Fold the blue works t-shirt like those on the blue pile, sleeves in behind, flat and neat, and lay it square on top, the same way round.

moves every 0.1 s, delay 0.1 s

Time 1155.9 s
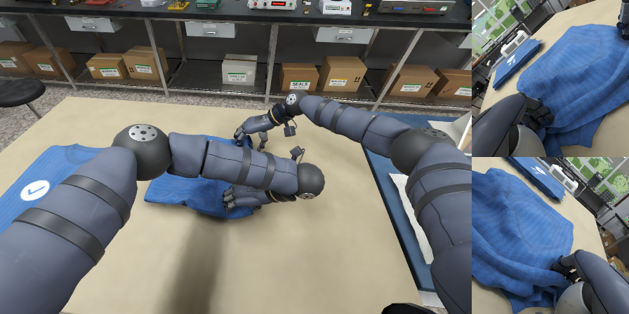C548 R514628384488599502402488513052t515513624i521580625m504580625r487581622l473583609e587568320 L506628329488599504595512470052t514487624i521420625m504420625r488420621l472417610e461560315 E493549

Rm499500501 Lm500501499
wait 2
Lm501500500
hold
Rt500502500i500498500m500498500r500498500l500498500 Lt501498500i500502500m500502500r500501500l500502500
R499503501t501506500i500497500r500494500l500494500 L499503500t501490500i500505500r500505500l500506500
R498503501500500501500t501514498i500493499m501496499r500494500l500494500 L498503501500500501500t502479497i500510499m500505500
R498503501t502526495i500487498m501492498r500495500l500495500 L497503501t503465491i500518497m500509499r500505500l500504499
R498503501500500501500t502530492i500483497m500490498r500496500l500496500 L497502501500500501500t504463487i500521495m500512498r500505500l501505500
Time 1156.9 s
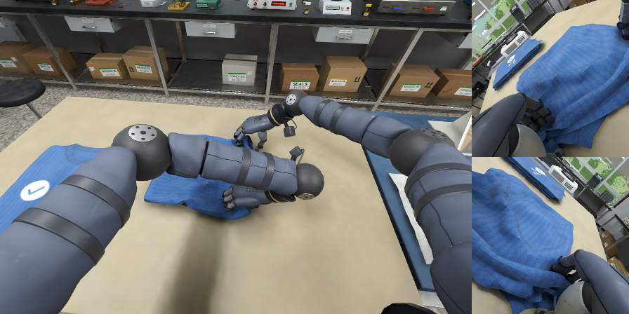C548 R513628384487599502402487513040t516522624i521576625m504577625r487575622l473577609e587568320 L505628329488599504595513470034t516474623i521426625m504423624r488424621l472422610e461560315 E493549

R498502501500500501500t501519495i500487498m500491499r500495500l500495500 L498501501500500501500t502478491i500516496m500511498r500507500l500506500
R498502501500500501500t500503500i500493499r500493500l500493500 L499501501500500501500t500494498i500509498m500507499r500507500l500507500e502497500
R498502501500500501500t499490504i500500501m500498501r500492500l500492500 L499502500500500501500t499502502i500505500m500503501r500504501l500504500e502496500
R498502501500500501500t499489504 L498502501501500501500t498512505i500500501m500499501r500500501l501500500e501498500
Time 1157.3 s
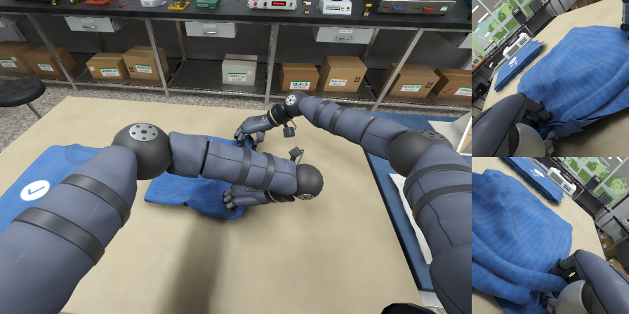C548 R512628384486599502402485513008t517542619i521563623m504567623r487569622l473571609e587569320 L504628329486599504594515471005t518455618i521436623m504433623r488431621l472429609e461559315 E493549

R498502500500500501500t499490503i500503501r500498500l500498500 Lt497520506i500494502m500497502r500498500l500497500e501499500
R498502500500500502500t499492502i500503501m500501501r500502500l500502500 L498502501500500501500i500495502m500498502r500500499l500499500
R497502501500500502500t499492502i500504501r500504500l500504500 L497502501500500502500t498513503i500495501
R497502501500500502500t500496501i500501501m500500501r500501500l500502500 L497502501t500502501i500500501m500501501r500503500l500503500e502498500
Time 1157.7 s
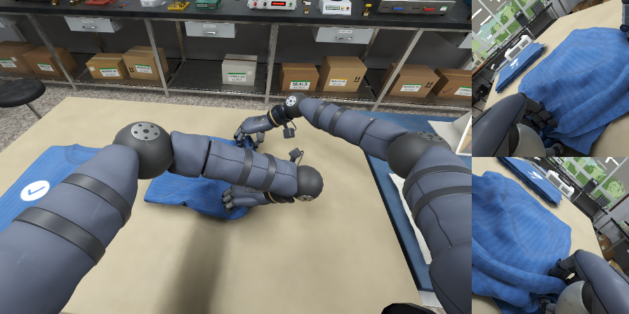C548 R511628384483598502402483512020t515531623i521565624m504566624r487566622l473568609e586570320 L504628329483598505594517471025t515472623i521432625m504432624r488431621l472428609e462558315 E493549

R498502501500500502500t500504500i500499500m500501501r500497500l500497500 L497502501500500502500t500493499i500504499r500506500l500506500e503496500
R498503501500500502500t501514497i500494499m500498500 L497503501501500502500t501483495i499510497m500502499e503497500
Rt502521493i500490497m500496499r500496500l500496500 Lt502475492i499513496m500504499r500504500l500505500
Rt501514496i500492498r500497500l500497500 Lt502484495i500509498r500502500
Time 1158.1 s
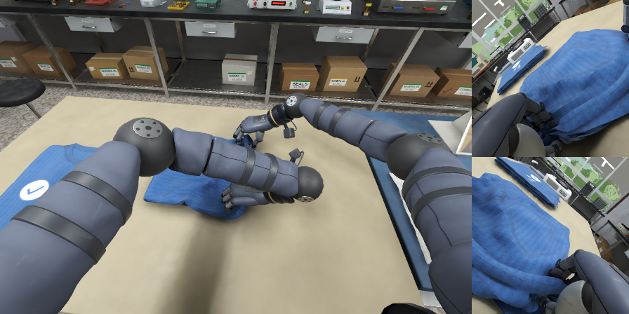C548 R510627384480598502403480512012t516537622i521564624m504565624r487564622l472566609e586570319 L502628329481598507593521471012t516464622i521437624m504435623r488436621l472434609e463556315 E493549

Rt500503499i500496499m500498500r500497500l500497500 Lt501494498i500504499m500501500r500502500
Rt499496502i500499500m500500501 Lt500500501i500504500m500500501r500503500l500502500
Rt499494503r500498500l500498500 Lt499502501i500502500
Rt500494503i500501501 Lt499504502i500501500m500499501
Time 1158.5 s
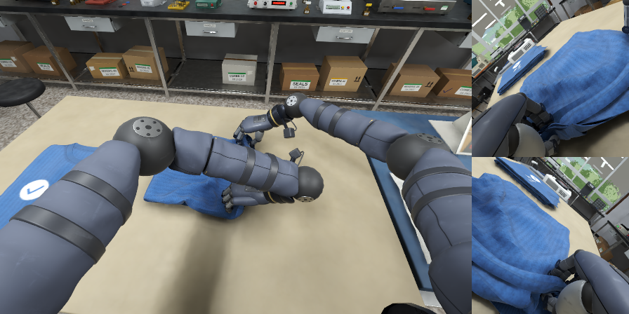C548 R510627384480598502403480512006t516541621i521561624m504564624r487561622l472563609e586571319 L502627329480598507593521471008t516460621i521438624m504436624r487437622l472436609e463556315 E493549

Rt500495502 Li500501500m500500501r500503500l500502500
Rr500498500l500499500 Lt500502501
Rl500498500 Lt500502501i500500501m500499501
Rt500497501 Lr500502500
Lt499502500m500499501l500501500
Lm500500501r500502500
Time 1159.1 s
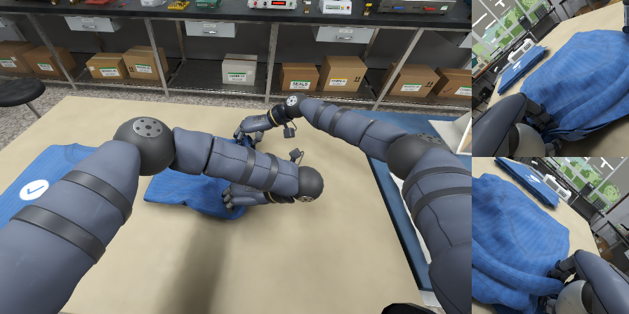C548 R510627384480598502403480512011t515536623i521562625m504564624r487559622l472560609e586571319 L503627329480598507593521471014t516466624i521439625m504437624r487440622l472439609e463556315 E493549

Rm500500501
Rt500497501
L500502500t500500501
hold
R499501501500500496500t500496500i500502500r500501500l500501500 L500502500500500501500m500499501
R497498501499500491500i500501501r500502500l500503500e492484507 L499502501500500502500t500501500m500500501r500499499l500498500
R497497501498500487500t499488501i500508501m500507501r500510500l500509500 L498503501500500503500i500499500r500497499l500496500e506496498
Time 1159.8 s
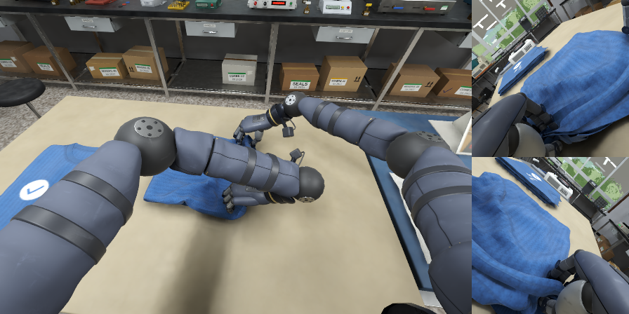C548 R510627384484599502402483513013t515534624i521562625m504563625r487559622l472561609e586570320 L502627329479598507593522471014t515467624i521439625m504437625r487441622l472440609e464556315 E493549

R499498501499500486500t500492501i500506501m500505501r500507500 L497503501501500503500t500499500i500501500r500498500l500498500e505496499
R499498500499500486500t500490500i500510500m500509500r500510500l500510500 L497503501501500503500t500496499i500502499r500503500l501503500e504498499
R500498500498500486500t500496500 L497502501500500503500t501489497i500506498m500502499e504499499
R499498501498500486500t500494500i500510500m500509500r500508500l500508500 L497502501t502477491i500513496m500505498e504496499
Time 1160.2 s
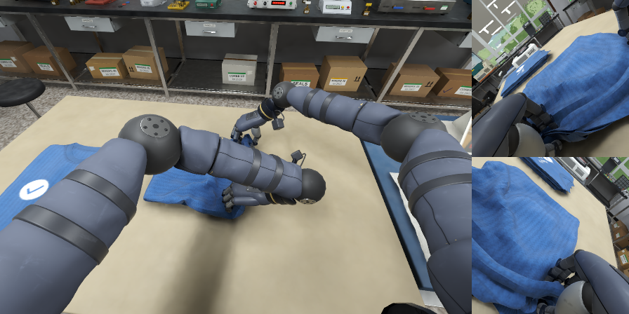C548 R510626384504600499401504513031t515524624i521570625m504570625r487569622l472571609e581562324 L502627330474596508592527471012t515466624i521440625m504438625r487440622l472439609e466555314 E493549

R499498500499500487500t500495500i500508500m500508500r500506500 L497501500t504466483i499519493m500509497e501497500
R500498500499500490500i500507500m500507500 Lt505466480i499520491m500509496e498500501
R502499500m500505500 Lt505467481i498521491r500502500l500501500
R502500500500500499500 Lm501509497l500502500
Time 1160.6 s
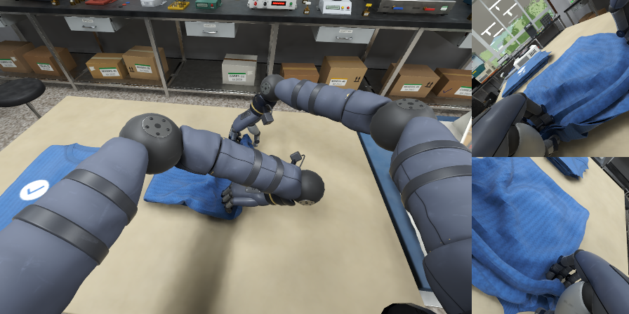C548 R511624384520598497403521512044t515519624i521578625m504578625r487576622l472577609e574556326 L501627330473596508592528471002t516459622i523442625m504441624r487442621l473441609e467553314 E493549

R502500500m500501500 Lt504467481m501509497r500503500
Ri500499500 Li502523490m501510497l500502500
Rm500499500 Lt506467481m501510496
R500501500500500501500i500498500m500498500 Li502524490r500503500l500502500
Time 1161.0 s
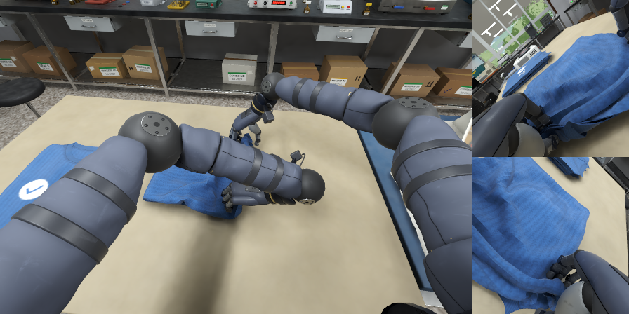C548 R512624384521598497403521512046t515518624i521579625m504579625r487576622l472577609e575556326 L501627330473596508592528471002t515458622i519441625m504441624r487444622l473443609e467553314 E493549

R501502501500500502500i500497500m500497500 Lt505466480
R502502500501500505500m500497501
R502502500501500508500i500497500 Lm500511496
R502503500501500510500 Li500524489
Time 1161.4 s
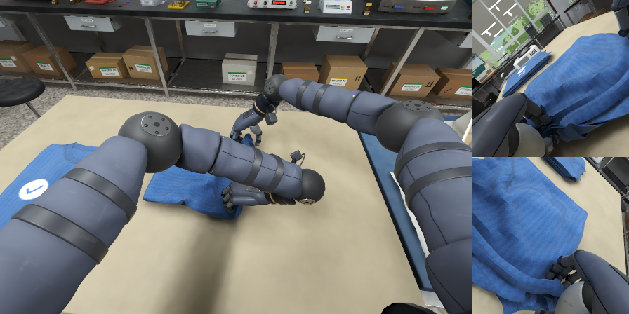C548 R512624384515599498402515513043t515518624i521576625m504576625r487576622l472577609e577557326 L501627330473596508592528471002t516458622i520441625m504441624r487445622l473445609e467553314 E493549

R503504500501500511500m500499500
R503504500501500512500e514512492 Li500525489r501503499
R502504500501500513500e513512492
R502504500501500512500
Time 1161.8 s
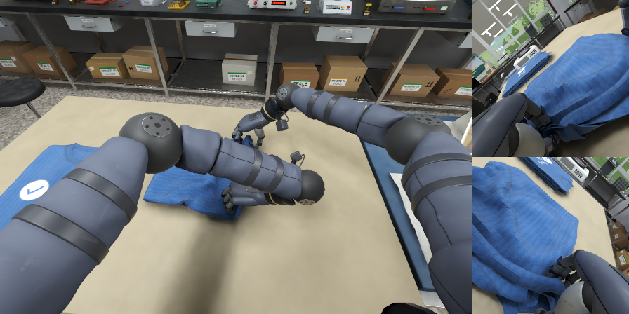C548 R512627384498600500401498513042t515518624i521575625m504575625r487576622l472577609e583563322 L501628330473596508592528471002t516458622i520441626m504441625r487445622l473445609e467554314 E493549

R502505500501500510500 Lt505465479m501511495l500501500
R502503500501500508500
R501502500501500506500m500501500
R500503500
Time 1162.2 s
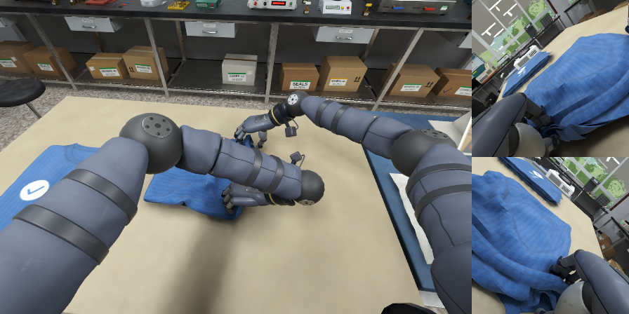C548 R513627384483599502402483513042t515518624i521575625m504575625r487576622l472577609e587568320 L501627330473596508592528471002t516458622i520441626m505441625r487445622l473446609e467553314 E493549

R499504500500500501500
L499502501
hold
Rm500499500r500499500 L500502501
R499504500499500501500t500507500i500497500m500498500r500494500l500495500
R498505500500500503500t501520497i500491499m500495499
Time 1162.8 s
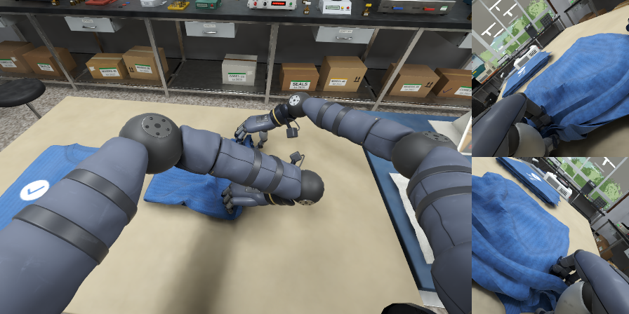C548 R513627384481598503403481513042t515518624i521575625m504575625r487576622l472577609e588569319 L501628330473596508592528471002t516458622i520441626m505441625r487445622l473446609e467553314 E493549

R497505500500500505500t503534490i499483496m500491497l500495500
R498504500500500507500t504538485i499479494m500487497r500496500l501495500
R498502500501500507500i499482494m500488497r500494500l501494500
R499503500501500507500t501510496i500488497m500493499r500493500l500494500
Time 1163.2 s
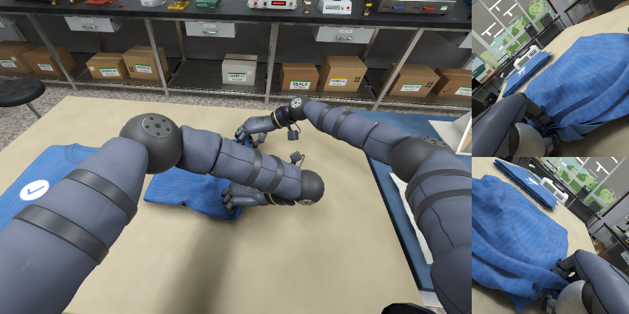C548 R512628384475597503404474513006t517544618i520564623m504567623r487570622l472571609e588572318 L501627330473596508592528471002t516458622i520441626m505441625r487445622l473446609e467553314 E493549

R499503501501500507500t500504499i500490498m500495499r500494500l500495500
R499503501501500506500t499499501i500493499m500497500r500496500l500495500
R498503501500500506500t499499501m500497500r500497500
R498503501500500505500t499497502i500496500m500498501r500497500l500497500
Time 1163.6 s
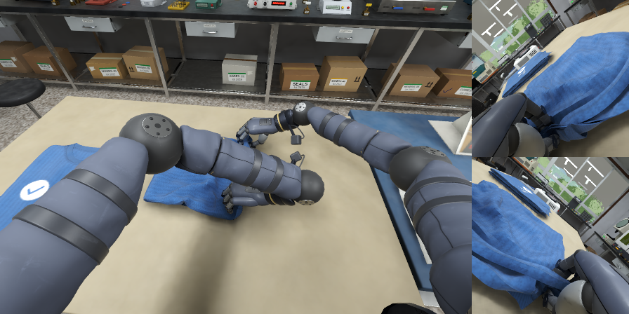C548 R511628384465593505407464512004t517544619i521562624m504563624r487562622l472565610e589577316 L501628330473596508592528471002t516458622i520441626m505441625r487445622l473446609e467553314 E493549

R497503500500500504500t500505499i500493499m501496500
R497502500500500503500t500507498r500498500l500498500
R497502500500500502500t501518492i500487495m501493497r500498500l500498500
R497502500500499502500t501517493i500487496m500493498r500498500l500498500
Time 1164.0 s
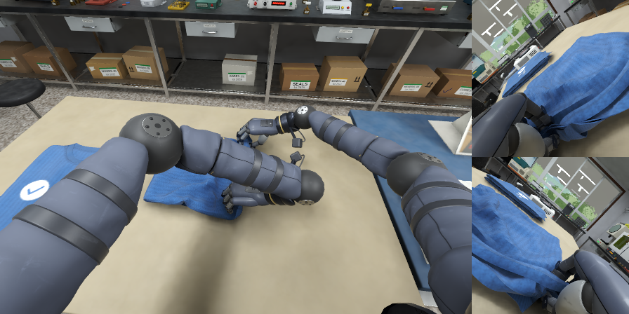C548 R510628385458591506410458512004t517541621i521560624m504562625r487559622l472561610e589579315 L501628330473596508592528471002t516458622i520441626m505441625r487445622l473446609e467553314 E493549

R497502500t503526486i499482492m500490496l500498500
R497502500t503527485i499481492m500489496r500499500
Rt502526486r500498500l500498500
R498502501t503528484i498479491m501489495
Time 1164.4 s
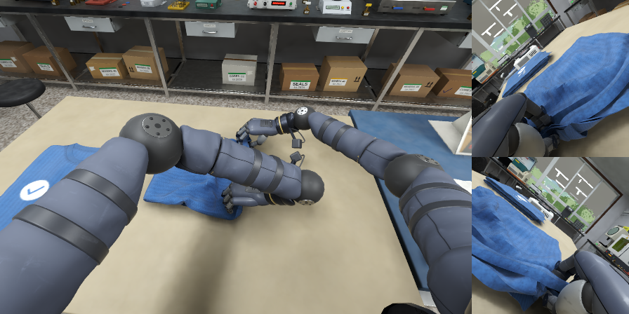C548 R509628385456590506411456512002t517543621i521560625m504561624r487557622l472559610e588580315 L501628330473596508592528471002t516458622i520441626m505441625r487445622l473446609e467553314 E493549

Rt503529483i497478491m501488495r500498500l500498500
Rt503529483r500498500
Rm500488495
R499502500t503530482i498477490m500487495r500498500l500498500
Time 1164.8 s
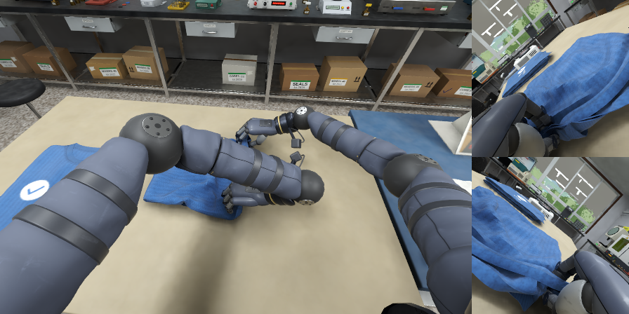C548 R509628385456590506411456511001t518544621i522560625m505560625r487555622l472557610e588580315 L501628330473596508592528471002t516458622i520441626m505441625r487445622l473446609e467553314 E493549

hold
Ri496477490m501487495
Rt502531482i496476490r500499500
Rm501486494l500499500
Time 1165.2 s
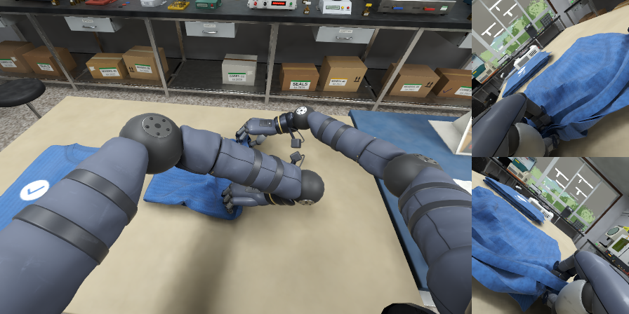C548 R509628385456590506411456512000t519544621i524559625m504560625r487553622l472555610e588580315 L501628330473596508592528471002t516458622i520441626m505441625r487445622l473446609e467553314 E493549

Rt502532481r500499500
Ri495476489m501485494r500499500l500498500
Rr500498500
hold
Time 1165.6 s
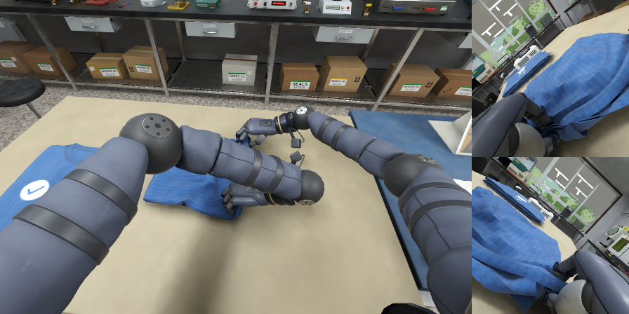C548 R509628385456590506411456511000t517544622i522559626m504559626r487552622l472554610e588580315 L501628330473596508592528471002t516458622i520441626m505441625r487445622l473446609e467553314 E493549

hold
Rt504532481i500475489
L500501501
R499500500500500499500 L500498500
R499496500t504533480i500474488m500485493 L499495500
R499492500500500498500l501499500 L498492500
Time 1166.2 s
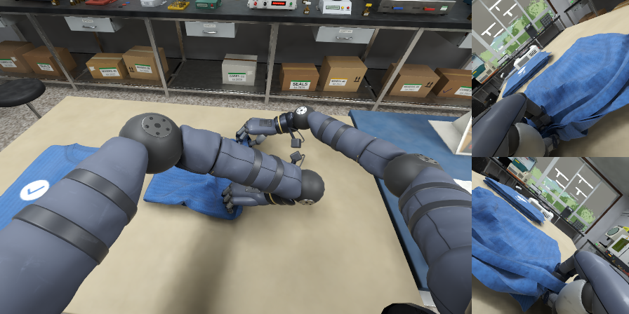C548 R509627385456590506411456511000t517544622i520559626m504559626r487551622l472553610e588580315 L501627330473596508592528471002t516458622i520441626m505441625r487445622l473446609e467553314 E493549

R498489500m501485493 L498489500e499489501
R497486500500500499500i500474488 L498487499e499486501
R496485500500500498500e502488504 L498486499e499485501
R496485500499500498500e501486505 L498486500e497486501
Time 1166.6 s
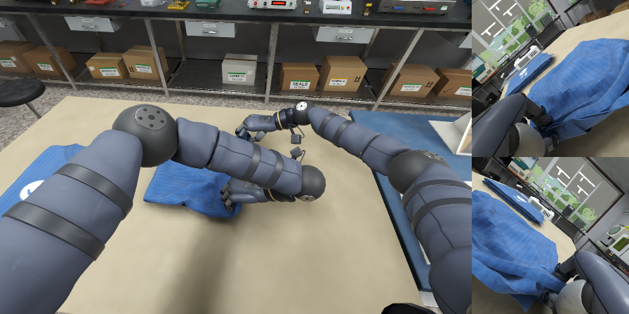C548 R508623384458591506410458511000t516544622i520559626m504559626r487551622l473552610e589577315 L500623330474596508592528471002t516458622i520441626m505441625r488446622l473446609e466549314 E493549

R495485500499500498500r500499500 L497485500e495487501
R494485500500500497500 L495485500500500499500e495486501
R493484501500500497500 L494486500
R493485501499500497500 L493486500
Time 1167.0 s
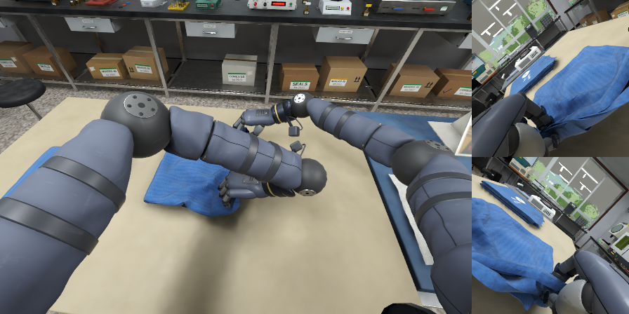C548 R506617385461592505409461512000t517544622i520559626m504559626r487550622l473552610e589572317 L499617330474596508592527471002t516458622i520441626m505441625r488446622l473446609e464543315 E493549

R492484501500500497500 L493485500500500499500
R492487501500500497500 L492487500e489488501
R492488501500500498500 L492488500499500499500e491487500
R493489501500500498500 L493489501
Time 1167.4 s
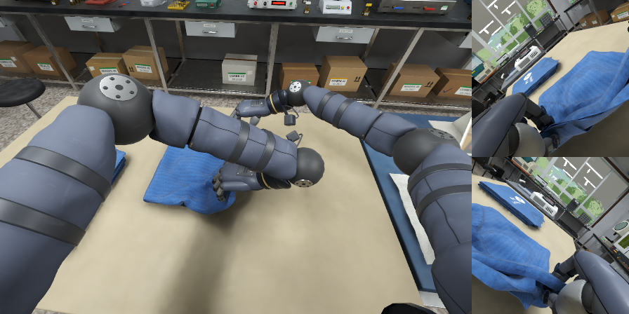C548 R503611385466594505407465512000t517544622i520559626m504559626r487550622l473552610e588567319 L496610330476597508592526471002t516458622i520441626m505441625r488446622l473446609e460538315 E493549

R493490501500500497500 L493491501
R494491501 L494492500
R495494501500500499500 L495494500500500499500
L497497500
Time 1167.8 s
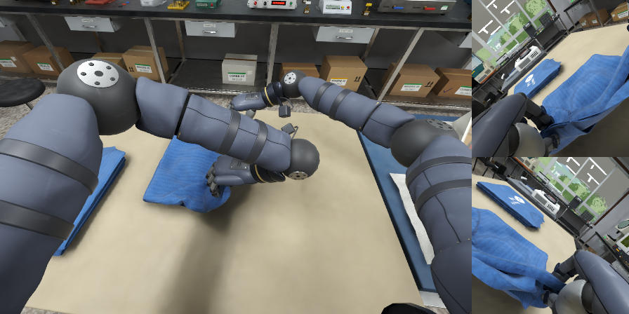C548 R500606386469595504406469512000t517544622i520559626m504558626r487550622l473552610e586564321 L493606330476597507592525471002t516458622i520441626m505441625r488446622l473446609e456534315 E493549

R499499500 L499499500
hold
hold
hold
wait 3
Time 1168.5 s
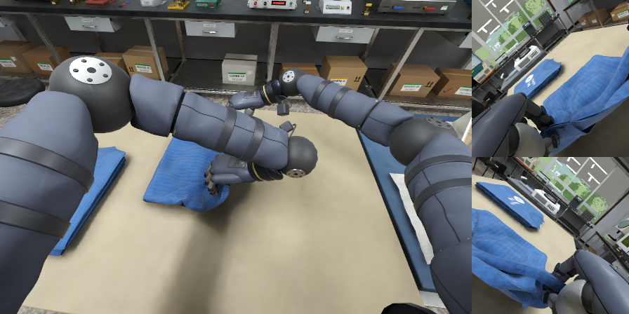C548 R499605386469595504406469512000t517544622i520559626m504558626r487550622l473552610e585563322 L492605330477597507593524471002t516458622i520441626m505441625r488446622l473446609e455533315 E493549

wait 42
R498496500500500499500 L498497500
R496493500 L496493500
R494492500499500499500 L494492500500500499500
R494492500 L494492500
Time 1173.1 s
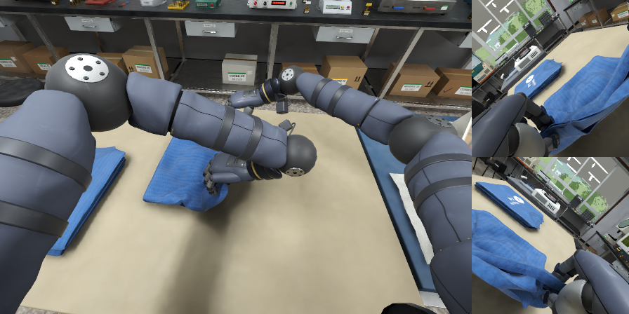C548 R499604386470595504406470512000t517544622i520559626m504558626r487550622l473552610e584562322 L491604330477597507593524471002t516458622i520441626m505441625r488446622l473446609e454532315 E493549

R494491501500500499500 L494491500
R494491501 L494491500499500499500e492491499
R494491500500500499500 L494491500e494489498
R494490500500500498500 L493490501e493490498
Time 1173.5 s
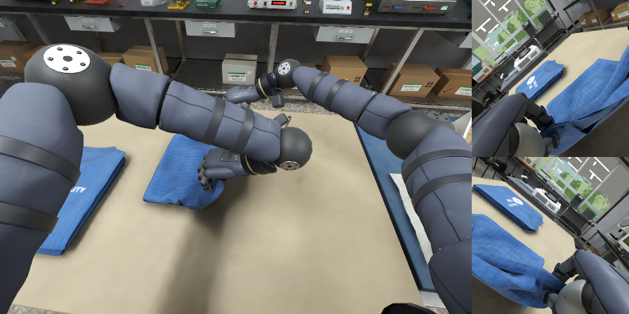C548 R496601386471596504405471513000t517544622i520559626m504558626r487550622l473552610e582560323 L488600330478597507593523470002t516458622i520441626m505441625r488446622l473446609e450529315 E493549

R493489500 L493490501500500499500
R493489500500501499500 L493490500
R493489500500501499500 L492490500
R493489500500500499500 L492489500500500499500
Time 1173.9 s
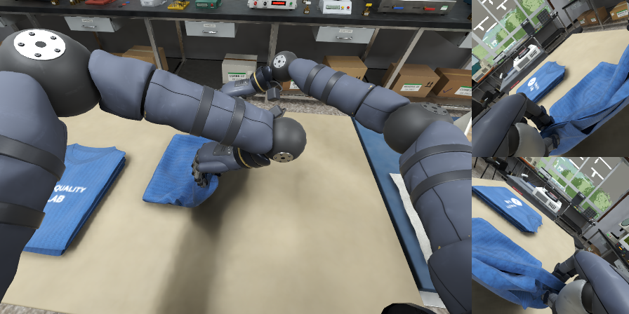C548 R493596387473596504405473513000t517544622i520559626m504558626r487550622l473552610e580557324 L486596331480598507593521470002t516458622i520441626m505441625r488446622l473446609e447525314 E493549

R493489500500500498500e493490503 L492488500
R492488501e493487503 L492488501499501499500
R492488501500501499500 L491489501e492483494
R492488500500501499500 L491488500e495475491
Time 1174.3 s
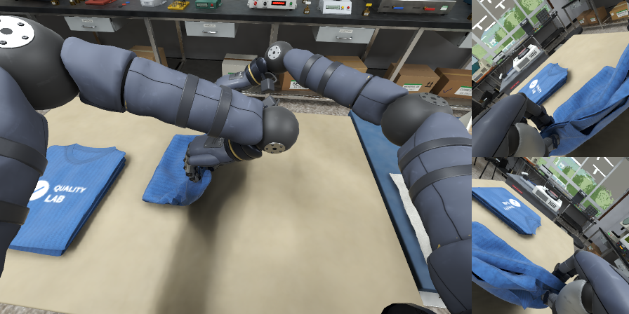C548 R490591387475597504404475513000t517544622i520559626m504558626r487550622l473552610e577552326 L482591331481598506593520470002t516458622i520441626m505441625r488446622l473446609e442522314 E493549

R492487499500500499500 L491487500500500499500e496474489
R492487499500500499500 L491487500e495475488
R491487501500501498500 L490487500500501499500e495476488
R491487501 L490487500e496477487
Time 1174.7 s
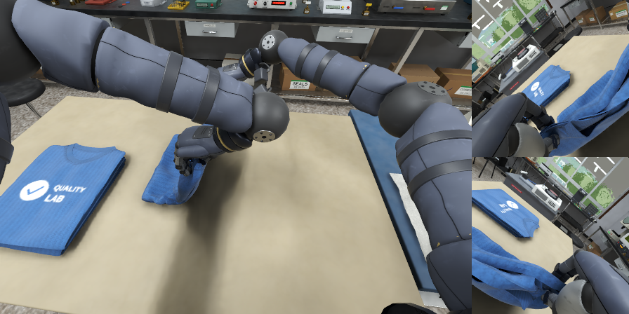C548 R487586387477597503404477514000t517544622i520559626m504558626r487550622l473552610e574548327 L478586332482598506593519469002t516458622i520441626m505441625r488446622l473446609e439511309 E493549

R491487500500501499500 L490487500e496477486
R492487500500501499500 L490486500499501500500e496478486
R492486500500501499500t504534480 L490486500499501499500e492483488
R491486500500501499500 L489486501500501499500
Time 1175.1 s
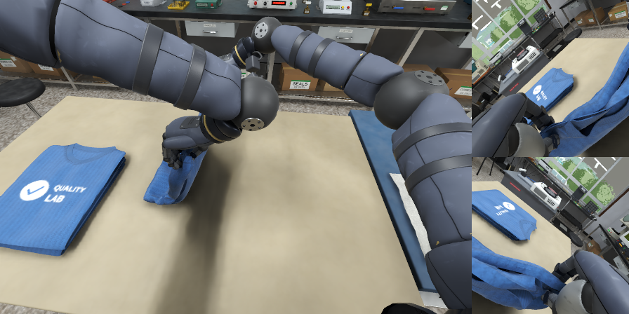C548 R483580387479598504404479516000t517544622i520558626m504558626r487550622l473552610e570544327 L474580332483598506593518467002t516458622i520441626m505441625r488446622l473446609e437501303 E493549

R489486500500501499500 L487486501
R488486500500501499500m500484493 L487486500500501500500
R489485500500502499500t504534479 L486486500500502500500
R489484499500502499500i499473488l500499500 L485485500500502499500
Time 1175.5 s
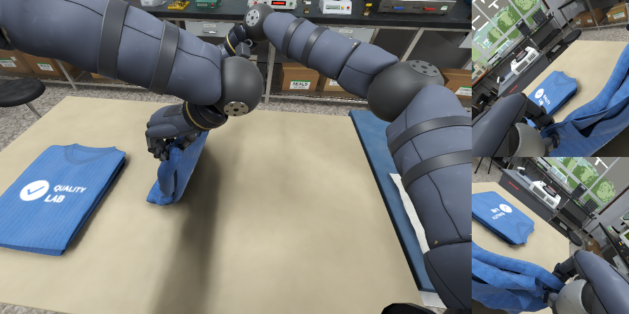C548 R479574388481598504404480518000t517544622i520559626m504559627r487550622l473552610e566540328 L468574332484599506593517466002t516458622i520441626m505442625r488446622l473446609e431497299 E493549

R489485499500502499500r500499500 L485484500500502499500
R488485500500502499500 L484484500500502500500
R489485500500502499500t504535479 L484485501499502500500e487488484
R489485499500503499500i499473487l500499500 L485485500499502500500e490484480
